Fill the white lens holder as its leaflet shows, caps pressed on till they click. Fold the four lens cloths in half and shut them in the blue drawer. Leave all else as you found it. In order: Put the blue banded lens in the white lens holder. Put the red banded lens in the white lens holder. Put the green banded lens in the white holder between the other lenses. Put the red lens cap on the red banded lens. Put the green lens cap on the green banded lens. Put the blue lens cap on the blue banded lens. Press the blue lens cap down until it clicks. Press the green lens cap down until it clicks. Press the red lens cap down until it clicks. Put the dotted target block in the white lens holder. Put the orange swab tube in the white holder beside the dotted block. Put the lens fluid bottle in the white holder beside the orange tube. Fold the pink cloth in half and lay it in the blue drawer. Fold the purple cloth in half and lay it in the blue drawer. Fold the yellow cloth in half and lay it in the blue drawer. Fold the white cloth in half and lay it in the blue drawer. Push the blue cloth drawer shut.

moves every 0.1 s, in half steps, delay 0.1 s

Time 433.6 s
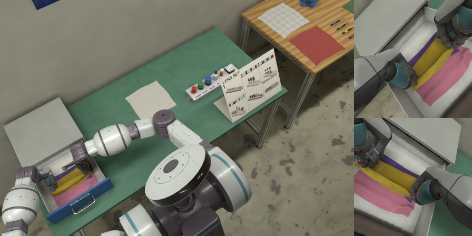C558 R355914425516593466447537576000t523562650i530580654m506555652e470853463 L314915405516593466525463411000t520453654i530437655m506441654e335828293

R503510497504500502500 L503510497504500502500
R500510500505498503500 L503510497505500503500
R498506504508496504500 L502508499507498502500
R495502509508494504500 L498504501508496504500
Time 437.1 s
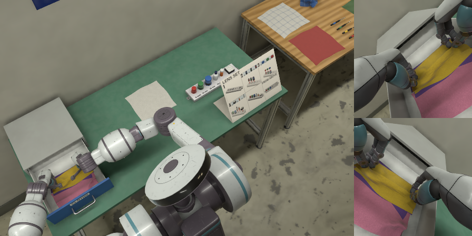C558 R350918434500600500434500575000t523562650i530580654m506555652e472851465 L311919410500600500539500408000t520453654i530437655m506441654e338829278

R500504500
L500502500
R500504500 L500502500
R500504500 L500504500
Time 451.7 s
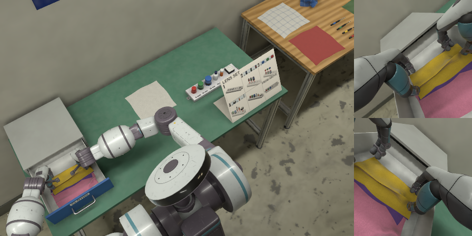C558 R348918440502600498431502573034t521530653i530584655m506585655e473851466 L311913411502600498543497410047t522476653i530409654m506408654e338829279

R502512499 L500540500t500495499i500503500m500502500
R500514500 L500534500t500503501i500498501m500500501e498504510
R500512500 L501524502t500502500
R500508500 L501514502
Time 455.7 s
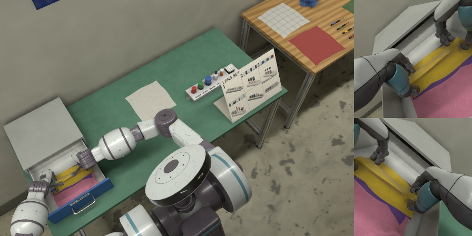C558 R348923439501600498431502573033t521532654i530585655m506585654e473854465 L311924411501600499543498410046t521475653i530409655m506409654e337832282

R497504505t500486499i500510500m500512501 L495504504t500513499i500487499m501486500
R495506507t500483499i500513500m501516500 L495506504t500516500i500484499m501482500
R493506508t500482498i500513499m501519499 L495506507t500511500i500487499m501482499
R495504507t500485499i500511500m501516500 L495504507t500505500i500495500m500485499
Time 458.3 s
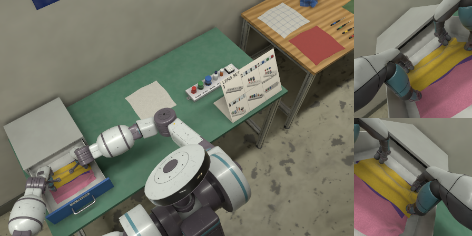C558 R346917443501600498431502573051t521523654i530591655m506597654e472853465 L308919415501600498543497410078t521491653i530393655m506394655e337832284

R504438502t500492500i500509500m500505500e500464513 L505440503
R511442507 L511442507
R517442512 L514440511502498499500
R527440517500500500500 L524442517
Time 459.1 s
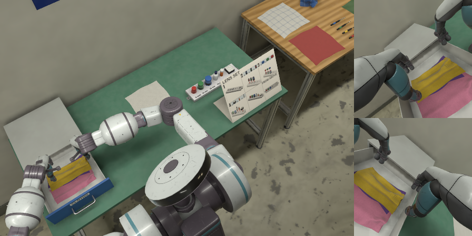C558 R355893448500600499431501572066t521515654i530601655m506601654e479840474 L317894420501600499544499410078t521491653i530393655m506393655e336826283

R535470521e533484522 L533470522
R524478514502500499500 L524480517
R513490507 L513490510
R504498502
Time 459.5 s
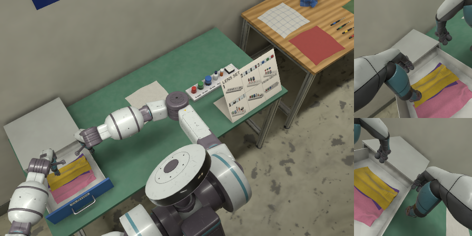C558 R361887452500600500431501572066t521515654i530601655m506601654e487836478 L323888425501600500544499410078t521491653i530393655m506393655e335825286

L500500500
hold
R500500500
R505500503t500506500i500496500m500497500 L505500503t500496500i500502500m500504500
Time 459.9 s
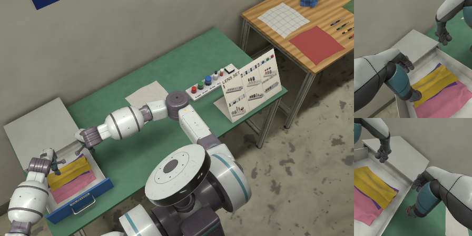C558 R362887452501600500431501572066t521515654i530601655m506601654e487836479 L323888425501600499544499410078t521491653i530393655m506393655e335825287

R513498510t500507500i500495500m500495500 L513500510t500493500i500506500m500507500e498494510
R529498523t500507500i500495500 L527498524t500490500i500509500m500510500
R546496540i500496500m500495500 L544494539t500489500i500511500m500505500
R564496554t500501499i500499500m499500500e574496531 L562494555t500496500i500505500m500506500
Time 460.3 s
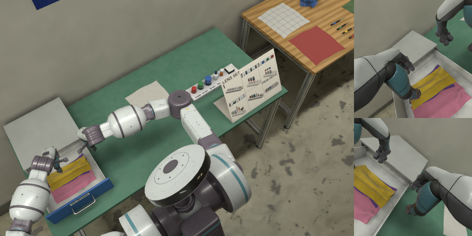C558 R365886455501600500431501573054t522522654i530596655m506597654e490836480 L327887428501600500544499410063t521484653i530400655m506401655e335825289

R576494565t500505499i500496500m500499500e586492533 L576494565t500497500i500505500m500504500
R579496570t499500500i500499500m500498500e595494531 L581494571t500498500
R581498571t500502500i500498500m500498500e597496527 L581496571i500504500
R581496571t500498500i500501500m500498500e599494523 L578496571501500502500t500501500i500501500
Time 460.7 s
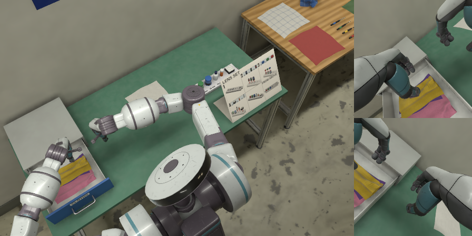C558 R381885469500600500431500572049t521524653i530593655m506594654e507835486 L342886442501600499544499410053t521479653i530406655m506406655e333827302

R581498571t500499500e598494519 L579498570t501500500i500501500m500501500
R579500570e597494514 L581498571t500499500
R579500572e594494511 L579500572
R578500574498500501500e593494507 L578500574e513508595
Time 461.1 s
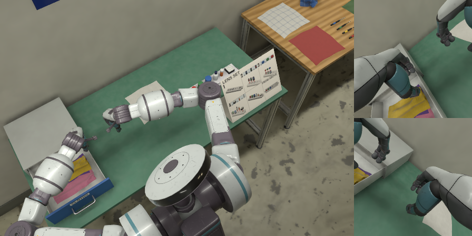C558 R398885483500600500431500572050t521523653i530594655m506593654e527834490 L359886456501600500544499410051t522478653i530407655m506407655e333829320

R579500575e592494503 L578502574501502502500e515506595
R579500575e588492498 L580498577501502502500e522506598
R579504575e586494495 L580504577e526512600
R578504578e582492493 L578504581e532510600
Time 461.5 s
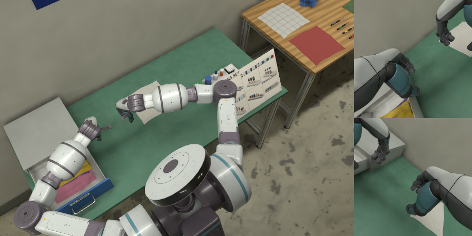C558 R414885499500600499431500572050t521523653i530594655m506593654e546832491 L375886472500600500543500410050t521478653i530407655m506407655e337831340

R578508581e579494490 L578510578e536510599
R578508584e575494488 L578508581e542510597
R577510582e568494486 L577508579e547510596
R576512578e566496486 L576512578e551510592
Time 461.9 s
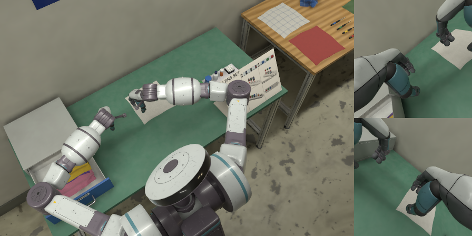C558 R430886516500600499431501572050t521523653i530594655m506593654e563831489 L391888489500600499543499410050t521478653i530407655m506407655e344833361

R574512576e560496485 L574514576e553510588
R572514573e554496484 L572516573e555510581
R571518569e547498485 L571518569e556512576
R567522564e543500486 L567522564e555512568
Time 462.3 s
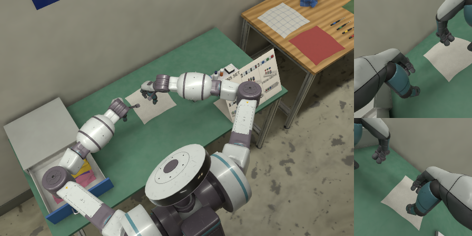C558 R445889531500600499431501572050t521523653i530594655m506593654e575830486 L407891505500600499543499410050t521478653i530407655m506407655e355835380

R563532559 L563532559e556518563
R561546556 L561546556e557526554
R558564553 L558564553e559534550
R553578547 L553576547e557540542
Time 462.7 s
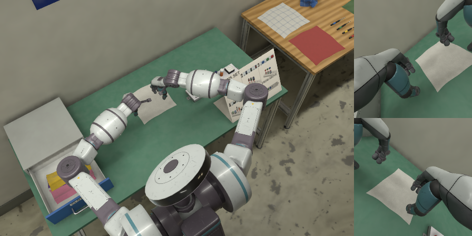C558 R458897544500600499431501572050t521523653i530594655m506593654e583831483 L420898517500600499543499410050t521478653i530407655m506407655e367838394

R547578539 L544578539e552540535
R535562531 L532562530e540532524
R522542518 L521544519e527524514
R512522508 L510524510e515512506
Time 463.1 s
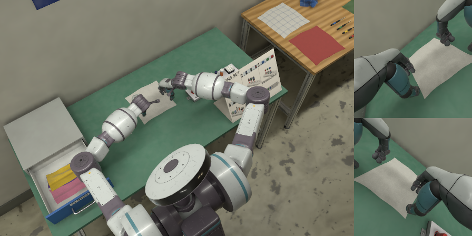C558 R467912552500600499431501572050t521523653i530594655m506593654e586835481 L429913525500600499543499410050t521478653i530407655m506407655e379846402

hold
hold
hold
hold
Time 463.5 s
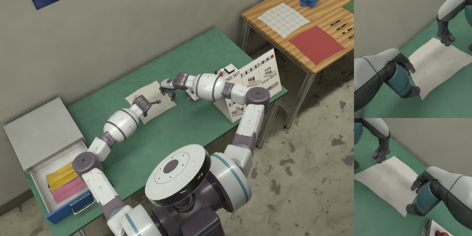C558 R468913552500600499431500572050t521523653i530594655m506593654e586836481 L429915525500600500543500410050t521478653i530407655m506407655e381847403

R498528501 L501528502
R498556501502500499500 L501556502
R497576500502500499500 L501576502
R498566504 L500564503e512530498
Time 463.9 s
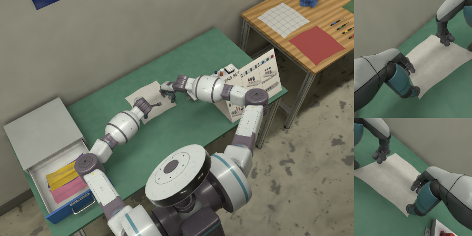C558 R468921552501600500431501572050t521523653i530594655m506593654e585838481 L430922525500600499543499410050t521478653i530407655m506407655e382851403

R500542500 L500542500e507516499
hold
hold
hold
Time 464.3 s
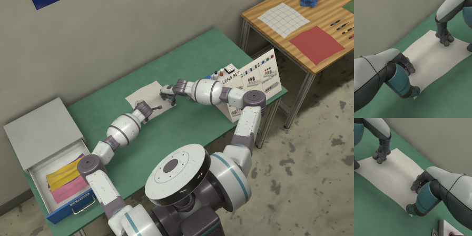C558 R468928553500600500431500572050t521523653i530594655m506593654e584842481 L430929526500600500543500410050t521478653i530407655m506407655e384855403

hold
L498502501
R500502503 L498502501
L498502501
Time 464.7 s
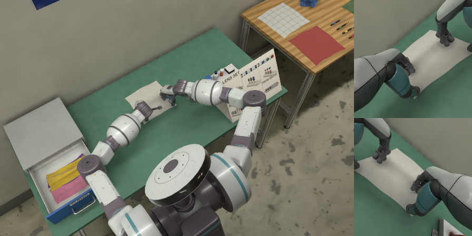C558 R468928552500600500431500572050t521523653i530594655m506593654e584842481 L429929526500600500543500410050t521478653i530407655m506407655e384855403

hold
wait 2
R500504500 L500504500
R500508500 L500506500
R500508500 L500508500
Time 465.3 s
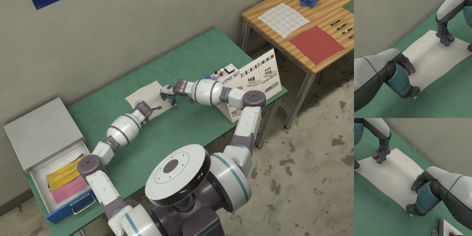C558 R468928553500600500431500572050t521523653i530594655m506593654e583842481 L429930526500600500543500410050t521478653i530407655m506407655e384855403

R500508500 L498508501
R500510500 L500508500i500499500
L500510500
hold
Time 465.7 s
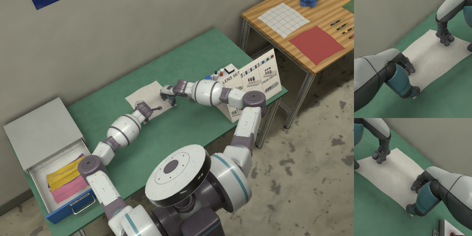C558 R468929553500600501431499572050t521523653i530593654m506593654e583842481 L429930526500600500543500410050t521478653i530407655m506407655e384856403

Ri500499500 Lm500499499
hold
Rt501499500
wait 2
R500508500t500503500i500497500m500497500 Lt500497500i500504500m500503501
Rt500504500i500496500m500496500 L498508501t500495500i500505500m500504501
Rm500496500 Lm500504500
Rt501505500i500495500m500496500 Lt500495500i500506500m500505500
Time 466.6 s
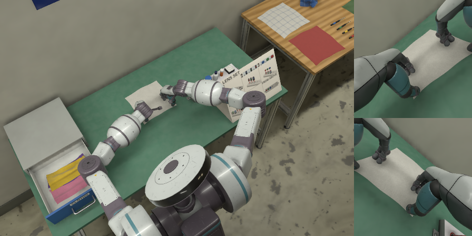C558 R468929553500600501431499572049t521523653i530593654m506591654e583843481 L429930526500600500543500410049t521477653i529408655m506408655e384856403

R500510500m500496500 Lt500495500i500501500m500505500
Rt500505500i500495500m500496500 Lm500505500
Ri500499500m500496500 Lt500495500m500505500
Rt500505500m500496500 L498510501t500494500m500505500
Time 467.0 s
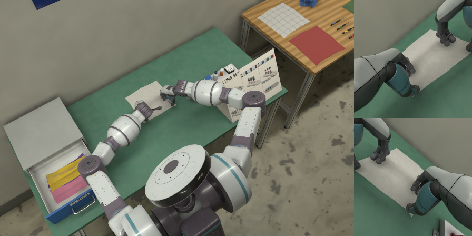C558 R468929553500600501431499573043t521526653i530592655m506586654e583843481 L429930526500600500543500410042t521474653i529409655m506414655e384856403

Rt500505500m500496501 Lm500505500
Rt500505500m500496501 Lt500493500m500505500
R501510502t500506500m500495500 Lt500492500m500505500
Rt500506500m500494500 Lm500505500
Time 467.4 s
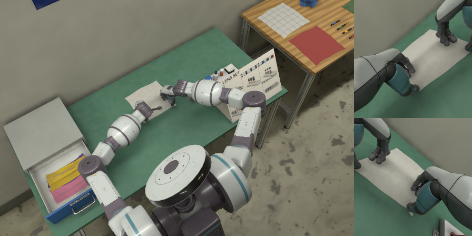C558 R468929552500600500431500573039t521528654i529593655m506581655e583843481 L430930526500600500543500410038t521472654i529409655m506420655e384856403

Rt500507500m500494500 L497510503t501491499m500505500
R500510503t500508500m500494500 Lt501489499m500505500
Rt500503499m500494500 Lm500505500
Rm500494500 Lt501490499m500505500
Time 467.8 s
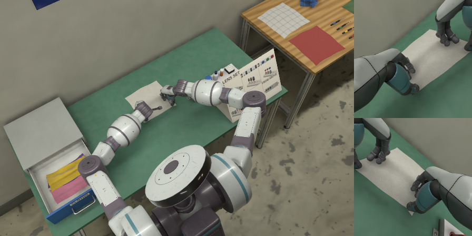C558 R468929552500600500431500573033t521530654i530592655m506574655e583842481 L430930525500600499543499410032t521470655i529409655m506426655e384856403

Rm500494500 Lt501489499m500505500
R500508503m500494499 Lm500506500
R501510502i500499500m500499499 L497508503t500489499m500506500
Rt500505499i500497500m500498499 Lt500488498m500506499
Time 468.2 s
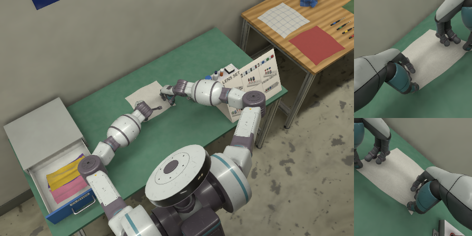C558 R468929553500600500431500572027t521532653i530590655m506568655e583842481 L430930526501600499543499410026t521467655i529409655m506433655e384856403

Rt501509498i500494499m500499499 Lt500489499m500505500
Rt501510498m500498499 Lt501490499m500503500
Ri500494499m500498499 L497508503
R502510499 Lt501489499
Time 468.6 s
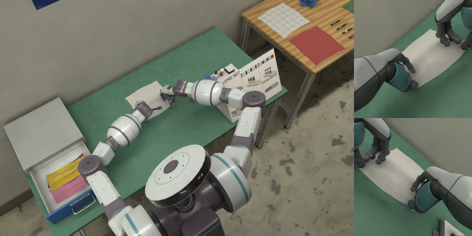C558 R467929553500600501431499572018t522539652i530589654m506566654e583843481 L430930526500600499543499410015t521459655i529409655m506439655e384856403

R502512499i500494499 Lt500490499
Rm500499500 Lt500490499
Rt500501500 Lt501493498i500503500m500501500
L497510503t501490497i500505499m500502499
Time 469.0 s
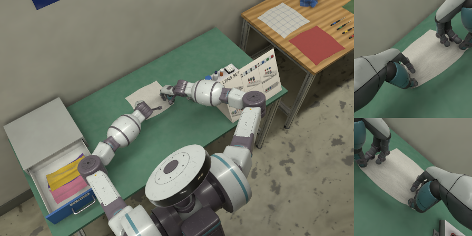C558 R467929553499600501431499573015t522541651i529589654m506565653e583843481 L430930526500600500543499410009t521453655i529409655m506439655e384856403

Rt500502500m500499500 Lt501487496i500507499m500503499
Ri500494499 Lt501487496
hold
Rm500499500 Lm501502498
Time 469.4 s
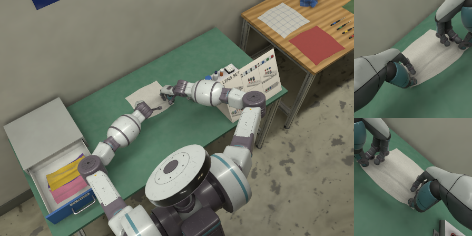C558 R467929553499600501431499573014t523543651i529588654m506564653e583843481 L430930526500600500543500410000t521448653i529416654m505440655e384856403

Ri500493500 L498508501
R504510499 Li500501500
Rt499501500m500499500 L498508501
Rt499502500i500493499m500498500 L498510501
hold
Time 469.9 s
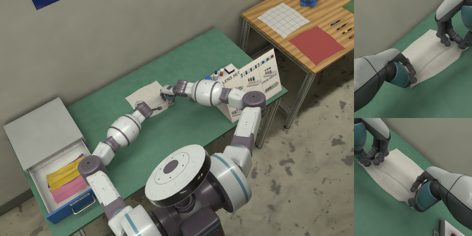C558 R467929553499600501431499573012t522543651i529588655m506563654e583843481 L429931526500600500543500410000t523444652i529417654m506440654e384856402

Rt500502500i500492499
Rt500502500m500498500
Ri500491499
Ri500491498m500498499
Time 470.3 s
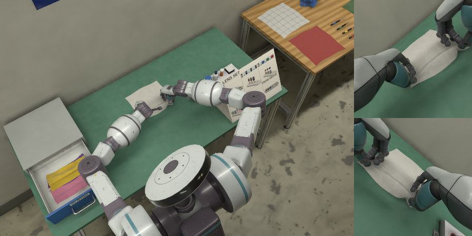C558 R467929553499600501431499573009t522545651i529587655m506561654e583843481 L429931526500600500543500410000t523444652i529417654m506440654e384856402

Rt500502499i500491498m500497499
hold
hold
hold
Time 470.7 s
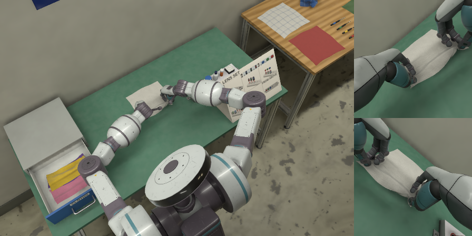C558 R467929553499600501431499572004t522547651i529581654m506560654e583843481 L429931526500600500543500410000t523444652i529417654m506440654e384856402

Rt500501500
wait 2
Rt500501500i500498500
hold
Rt500506498i500494499m500498499 L498508501t500490496i500504499m500504498
R500508500t501510497i500492498m501496498 Lt501486494i500506498m500506497
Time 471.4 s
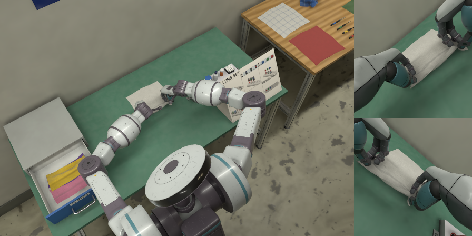C558 R468929553500600501431499572000t522548651i529579654m506558653e583843481 L429931526500600500543500410000t523444652i529417654m506440654e384856402

Rt501510497i500491498 Li500507498
L498506501
R503506500 Li500505499
Rt500505499
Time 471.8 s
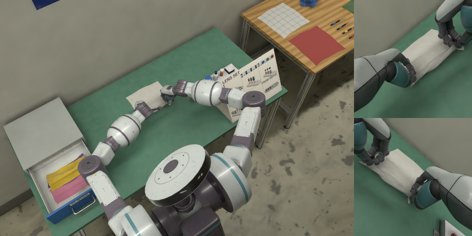C558 R467929553500600501431499572000t523554649i530574653m507557653e583843481 L429931526500600500543500410000t524439650i530419653m506443652e384856402

Ri500495499
hold
Rt500506498i500494498
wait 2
R503502500 L500502500
R501498502 L498496501
R500488503 L497486503
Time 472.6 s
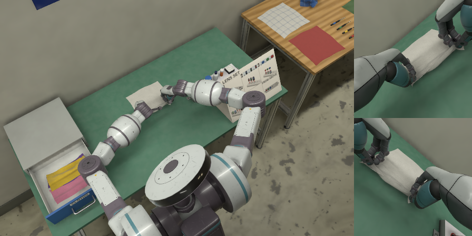C558 R468929553500600500431500572000t524555650i530574653m507557652e583843481 L429931526500600500543500410000t524438650i530419653m506444652e384856402

R497476503 L498474504
R497466503 L498468504
R497466503 L500466503
R495468504 L498466504
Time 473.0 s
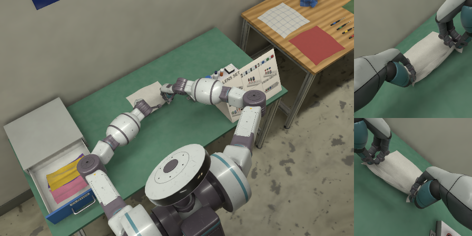C558 R467925553500600500431500572000t524555650i530574653m507556652e583841481 L429926527500600500543500410000t524437650i530419653m506444652e384854403

R495468504 L499466506e495478504
R495474504 L498472504e495480504
R498482501 L500480503e497486503
R500492500 L498490501
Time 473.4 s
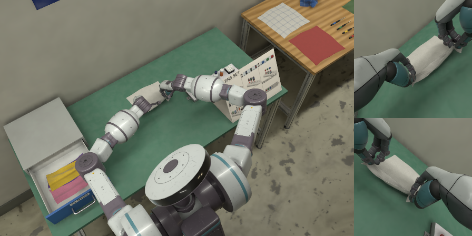C558 R466918554500600500431500572000t524555650i530574653m507556652e584839481 L428919528500600500543500410000t524437649i530419653m506444652e383850404

hold
L500500500
hold
hold
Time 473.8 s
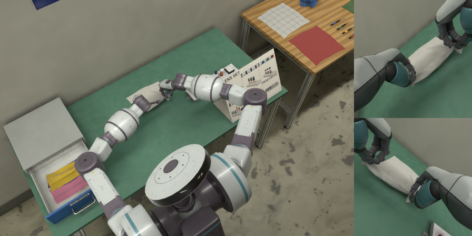C558 R466917554500600500431500572000t524555650i530574653m507556652e584839481 L428918528500600500543500410000t524437649i530419653m506444652e382849404

hold
hold
R500500497 L502500499
hold
L502500499
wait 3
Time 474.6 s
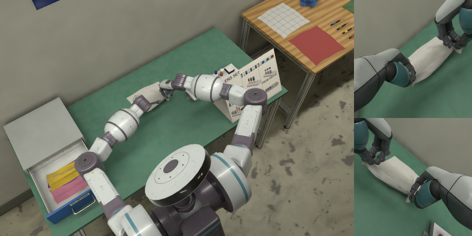C558 R466917554500600500431500572000t524555650i530574653m507556652e584839481 L429918528500600500543500410000t524437649i530419653m506444652e382849404

hold
hold
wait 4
R498490504 L498490504
R495476509 L496476508
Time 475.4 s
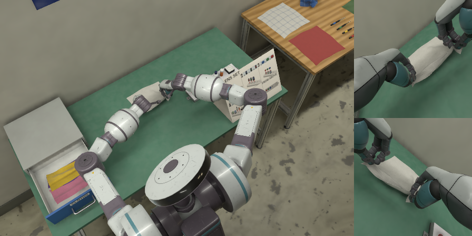C558 R466917554500600500431500572000t524555650i530574653m507556652e584839481 L429918528500600500543500410000t524437649i530419653m506444652e382849404

R490454516 L491454515
R485436520e486474511 L487436518e498464510
R482416519e486466511 L482416519e495452509
R483404517e488466510 L484404515e492448509
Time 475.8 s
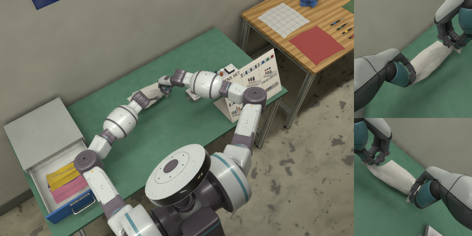C558 R465908557500600500431500572000t524555650i530574653m507556652e582836483 L427909530500600500543500410000t524436649i530419653m506444652e382845405

R483396511e488466510 L483398508e488448504
R483394504e488466510 L481394502e484446500
R477394498e485466510 L477394498e481446495
R474402490e482468509 L474404490e478450492
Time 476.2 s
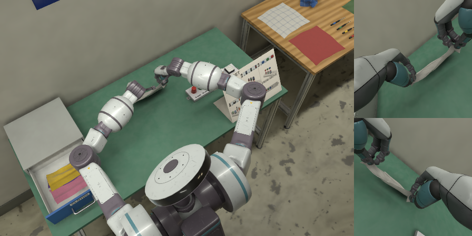C558 R461887559500600500431500572000t524555650i530574653m507556652e580829485 L423888533500600500543500410000t524436649i530419653m506444652e380834406

R468412480e482470509 L470414478e471456483
R464418468e481472508 L465418466e462460472
R457426447e481474508 L458426449e450466458
R452430431e482476507 L452430431e440470445
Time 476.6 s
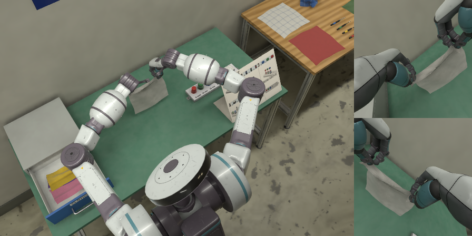C558 R455868555500600500431500572000t524555650i530574653m507556652e577822486 L417869529500600500543500410000t524436649i530419653m506444652e374825403

R450438419e479478506 L449440418e434476435
R449448415e478480508 L448448413e435480429
R452460415e475482507 L451462414e439486428
R455470416497500500500e475486507 L456472414e445490429
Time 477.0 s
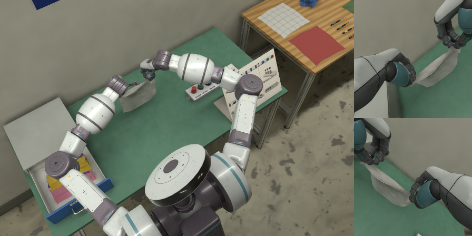C558 R445855539500600501431499572000t524555650i530574653m507556652e573818488 L407856513500600501543501410000t524436649i530419653m506444652e361819390

R459474415e475488507 L458476413e447492425
R460476409e472488507 L460478409e449494421
R460482403e471490508 L462482405e451496417
R461482401e468488508 L461482401e455496416
